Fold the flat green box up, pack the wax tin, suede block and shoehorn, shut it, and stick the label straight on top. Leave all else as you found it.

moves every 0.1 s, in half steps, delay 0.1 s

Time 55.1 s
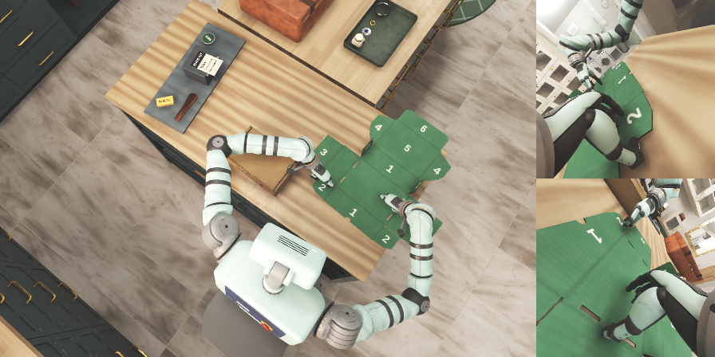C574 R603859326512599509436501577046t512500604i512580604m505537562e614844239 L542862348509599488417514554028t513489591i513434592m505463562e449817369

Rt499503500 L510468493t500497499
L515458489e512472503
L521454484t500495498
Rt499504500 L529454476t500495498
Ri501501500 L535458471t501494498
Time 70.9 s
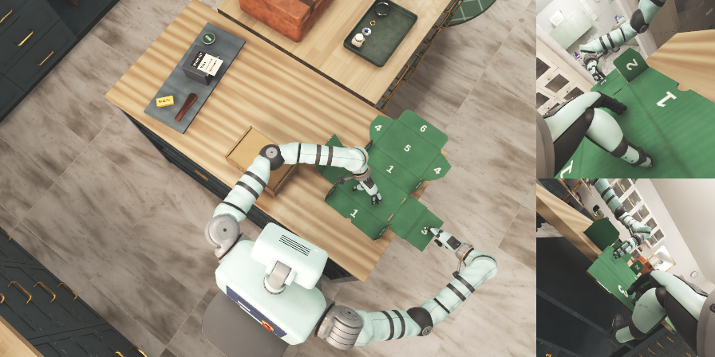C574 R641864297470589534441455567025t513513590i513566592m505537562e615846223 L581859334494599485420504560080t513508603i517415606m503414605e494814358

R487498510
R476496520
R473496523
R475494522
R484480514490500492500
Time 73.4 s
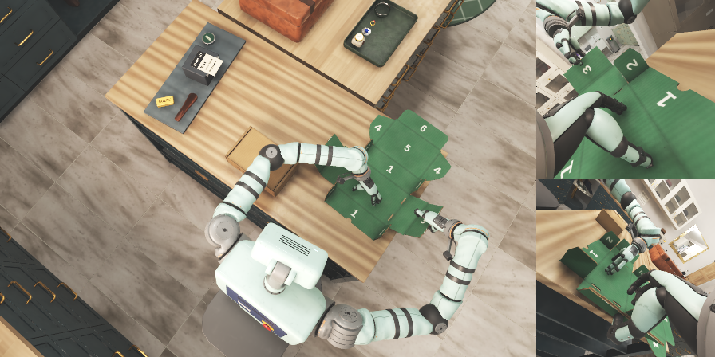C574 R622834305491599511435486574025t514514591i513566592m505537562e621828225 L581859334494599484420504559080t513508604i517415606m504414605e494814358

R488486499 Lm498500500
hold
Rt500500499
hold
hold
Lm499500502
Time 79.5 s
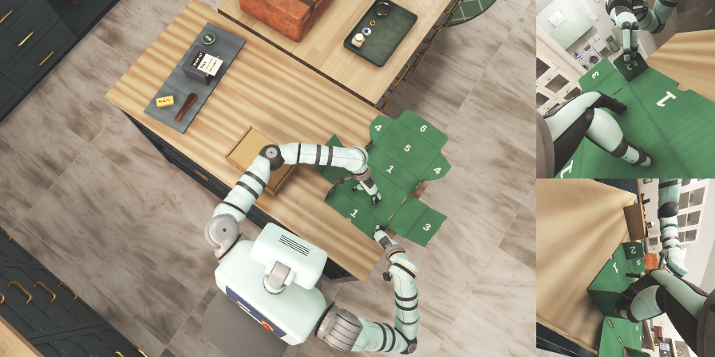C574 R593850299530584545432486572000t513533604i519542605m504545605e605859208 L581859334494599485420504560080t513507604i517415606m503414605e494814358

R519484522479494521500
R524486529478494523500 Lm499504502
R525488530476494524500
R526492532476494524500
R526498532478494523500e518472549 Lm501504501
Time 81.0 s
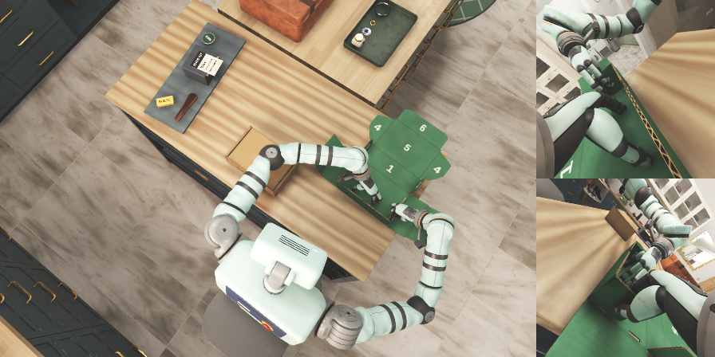C574 R606853316490599510429486569000t513534604i518543605m503546606e616842233 L581859334494599485420504559080t513507604i517415606m503414605e494814358

R501506502
hold
R500500500500500500500
hold
hold
R501502502
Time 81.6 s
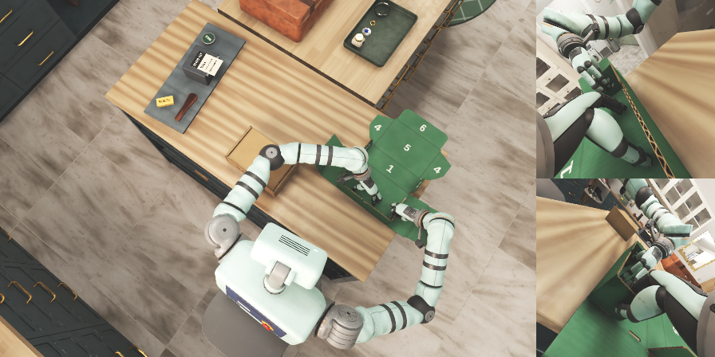C574 R606853316490599510428486568000t513534604i518543605m503546605e616842233 L581859334494599485420504559080t513507604i517415606m503414605e494814358

R500498500 Lt499495501
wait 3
Rt501513495i498490496m500494497
Rt501505499i499496499m500498499
Rt500499500i501500500m500501500
Rt500499500i501501500
Rt500498500i501502500m500502500
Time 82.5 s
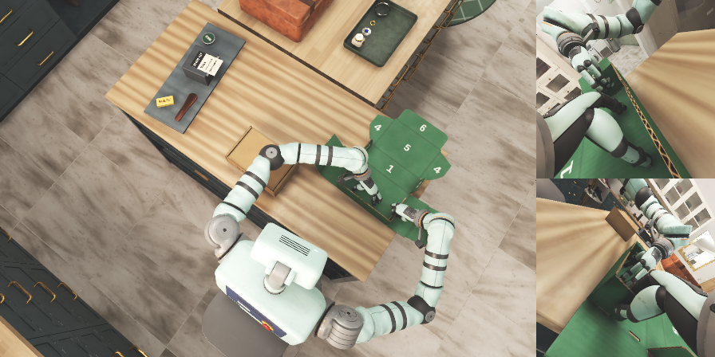C574 R606852315490599510428486568000t513533604i518544606m503546606e616841233 L581859334494599485420504559080t513508603i517415606m503414605e494814358

Rt500498500i500502500m500503500
Rt500495500i500506500m500506500 Lt498494501
Rt500489500i500512500m500510500
Rt500490500i500513500m500510500
hold
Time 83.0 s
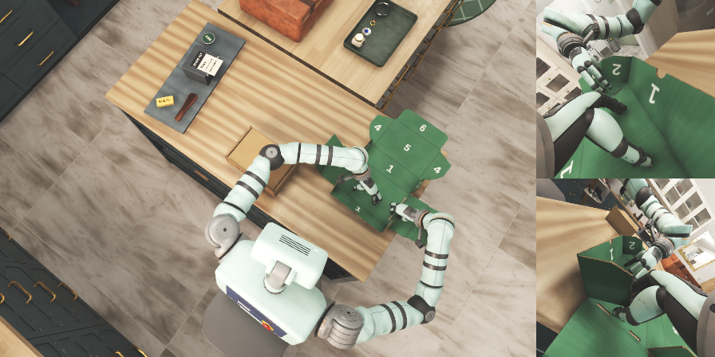C574 R606853316490599510428486568016t513524604i518553606m503555605e616842233 L581859334494599484420504559080t513508603i517415606m504414605e494814358

hold
Rt500498500
hold
hold
hold
R501490502
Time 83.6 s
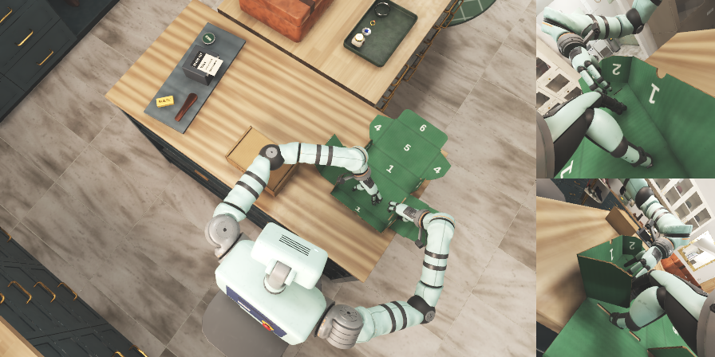C574 R606853316490599510428486568028t513519604i518560606m503559605e616842233 L581859334494599485420504559080t513508604i517415606m504414605e494814358

R502482504
R506474508501502497500
R513470514505502496500 L496518500
R522478523507502492500 L500504504504502500500
R529492531510504489500 L508490512509500496500t497495500
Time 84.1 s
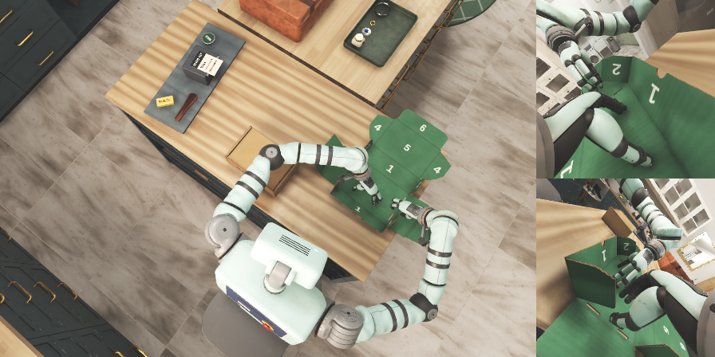C574 R609847319494599513429487569028t513519604i518560606m503559605e617838236 L581859334494599486420504560078t513506604i517415606m505414606e494814358

R531496534512506488500 L518488520517500490500m499504501
R528496533514506487500 L525490526524500485500t500502500m499500499
R528496531514506487500 L525492526525498482500t502504501m499497499
R528496531514506487500t500502500i499498500m500498500 L526494528526498479500t502504501m500496499
R528500531510504489500t500504499i499496499 L527496530526498479500
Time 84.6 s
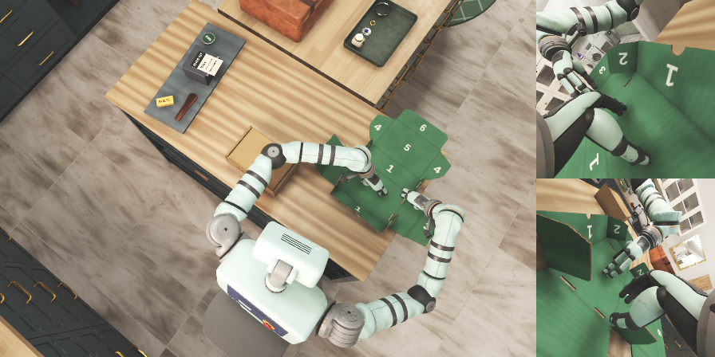C574 R618846328505597524431486571028t513519604i518560606m503559605e616839240 L588857341507600504420503559077t512506604i517415606m503416606e495812358

R528504531507504490500t500501500i500498500 L527498530527498481500
R522504529 L529498529527498481500
R519504527503502497500t500500501 L528498527524498480500
R518504525 L521508521521500484500
R519506522 L512516517515500489500e506510495
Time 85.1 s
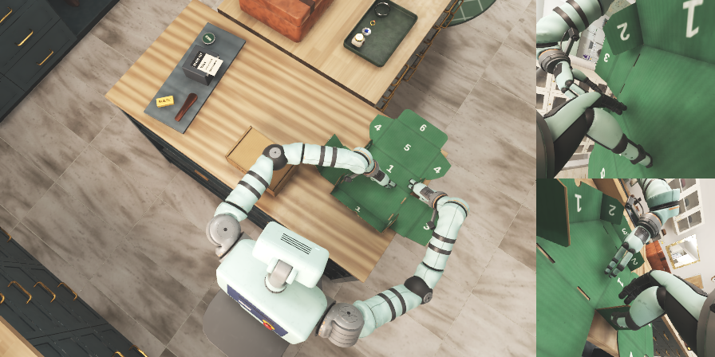C574 R626848337510595528431486571024t513521604i518558606m503558605e614838247 L597857350524593527419503559079t512507604i517415606m504414606e496812357

R517504523 L506520508508498494500
R514504522 L498520501
R509504516 L496520502
Lt503498501i502499500
Lt504498501
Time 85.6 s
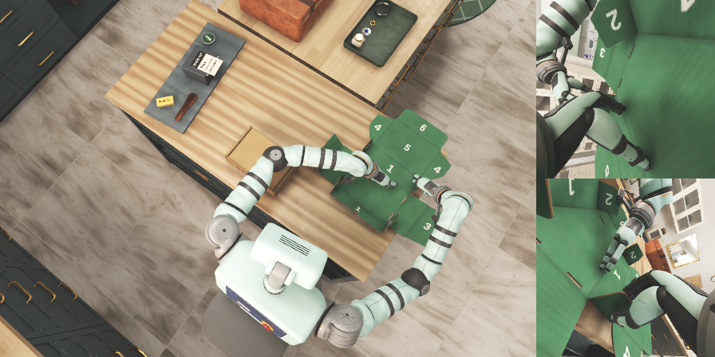C574 R630849342511595529431486571023t513521605i518558606m503558605e612835255 L599860351528590533419503559081t509508604i515415605m504414606e497812356

Lt505498501i503499499
Rt500503500i500496500m500497500 Li503498500
Rt500505500i500494500m500495500 Lt503494502i502501501m500501500
R501498502t500503499i500498499m500499499 Lt503490502i502504501m500503500
Rt500509498i499494498m500497499 L499518503t503488503i502506502m500504500
R501500502t500502500i500498500m500499500
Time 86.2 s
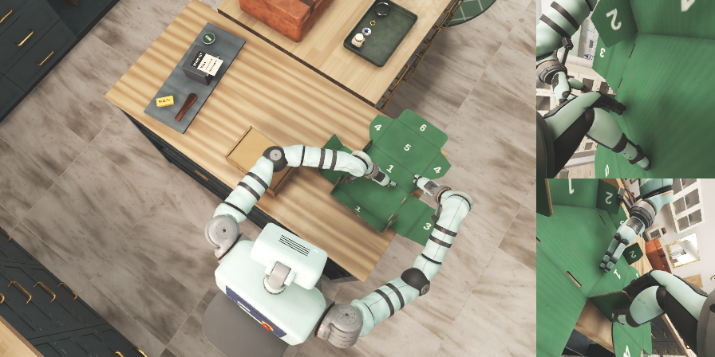C574 R630849342511595529432486572015t513525604i518553605m503554605e612835255 L599860351527590533419503558080t510508604i516415605m504416605e497812356

R501500502t500506498i500495499m500497499 Lt503490502i502504501m500501500
Rt500500501i500499501m500497501 Lt503492502i502504501m500499500
Rt500502501i500497501m500496501 Lt503494502i502503501m500498500
Ri500497501m500496501 Lt503495502
Rt500504500i500494500m500494500 Lt503496501i502502501m500498500
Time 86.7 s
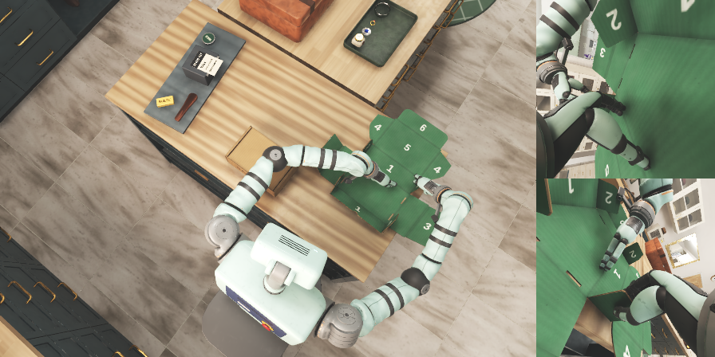C574 R630850342511595529432486572008t513530604i518549606m503551606e612835255 L599860351528590533419503558079t509507604i515414605m504417606e497813356

Rt500505500i500493500m500494500 Lt504497501
R500498500t500505500m500494500
R492494493502500499500t500504498i500496498m500498498
R483488486t501512495i499493497m501497497
R477486480502498499500t503520491i499491495m501495496e502518481 Lt504497501i502501500
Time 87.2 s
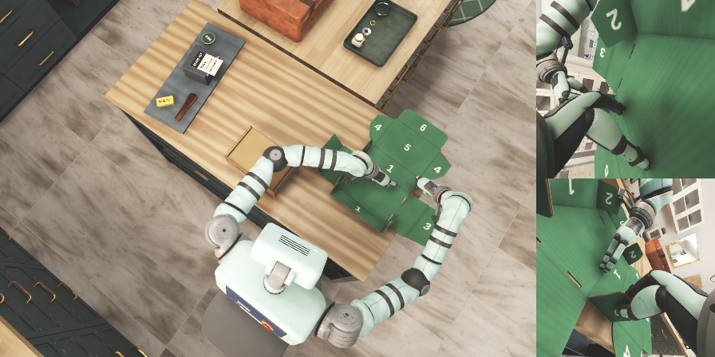C574 R629849341512595529432486572000t511531605i518542605m503545605e613836252 L599860351528590533419503558080t509508604i515415605m504415606e497812356

R477490478502498499500t505521491i499491495
R476492476502498499500t506522491i499489495m500495498 Lt503497501
R473496475502498499500
R471500476502498499500t508521491 Lt503497501i502499500
R472504478501498497500 Lm500499500
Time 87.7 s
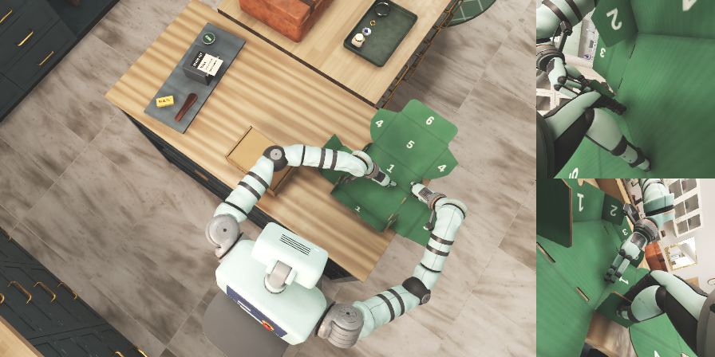C574 R623847335513594532430486570000t508532604i515541605m504544604e613841245 L599860351528590533419503559081t509509603i516416606m504415606e497813356

R475510479503498497500
R477516480
R478520481502498499500
R479526483502498499500t511521492m500496499
R481530487502498499500
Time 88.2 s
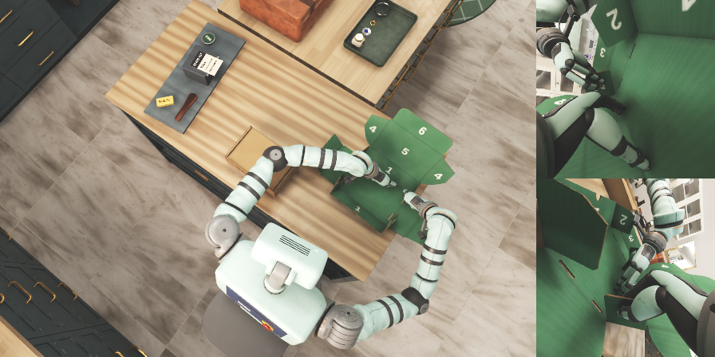C574 R617851329516592535429486569000t508532604i515541605m504543604e613847237 L599860351528590533419503559081t509508603i515415605m504415605e497813356

R484530490502498499500
R491522495
R497512499500498500500t511522491m500497499
hold
hold
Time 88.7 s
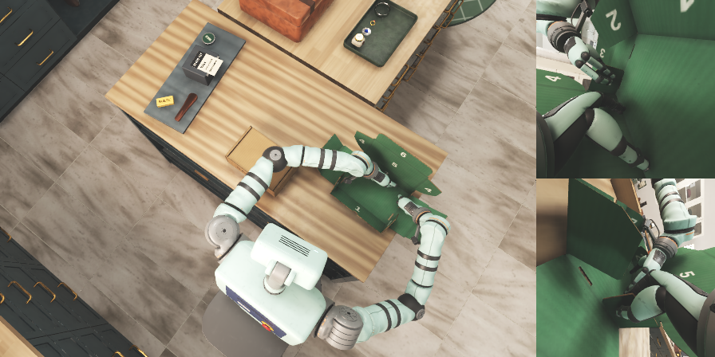C574 R615855327517591537428486568000t509532605i515541605m503543605e611851234 L599860351528590533419503559081t508509603i515415605m505415605e497813356

R499506503 L500518504
R499508503e491500504 L501520506e503510492
Re486494502 Le502508486
Re482488499 Le502504481
Rt511523491m501498499e479484498 L498522505e505502478
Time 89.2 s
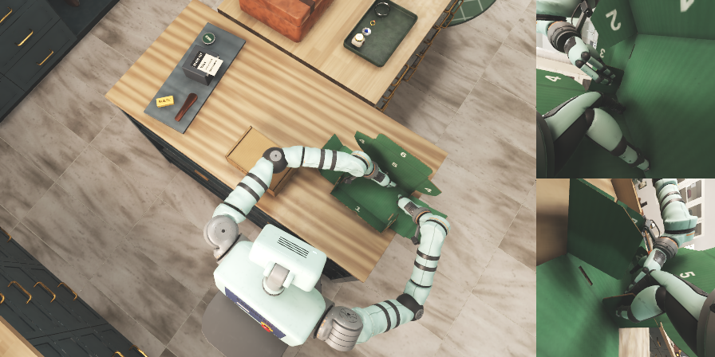C574 R615855327517591537428486568000t509532605i515541605m503543605e610850234 L599860351528590533419503559081t509509603i515415605m506415605e497812355

Re475480498 Le505500473
Re473478499 Le507500468
Re475476498 Le508500465
Rt512523490i501490495m500497498e476476500 L500520504e508500465
Re477476502 Le510500465
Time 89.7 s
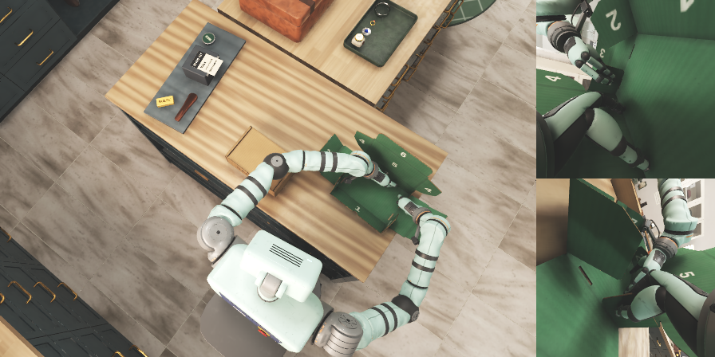C574 R615855327517591537428486568000t510532605i515541605m504543605e604844233 L599860351528590533419503559081t509509603i515415605m506415605e498809349

Re480476500 Le510500465
R500506500i502486494m500495498e483478501 L498518505e509500467
R500504500e487484501 Le507502473
Rt508520491e492490502 L498516505
Ri495488495
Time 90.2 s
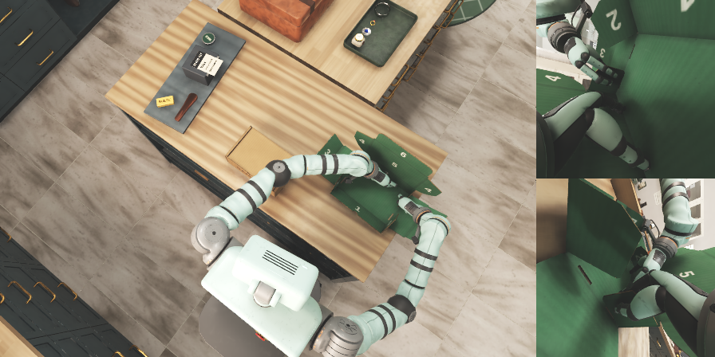C574 R615855327517591537428486568000t514534604i523543606m503545605e599837233 L599860351528590533419503559081t509509603i515415605m506415605e499806341

hold
hold
hold
R498506501i496487494 L500486504498500501500
R498508501 L496454502
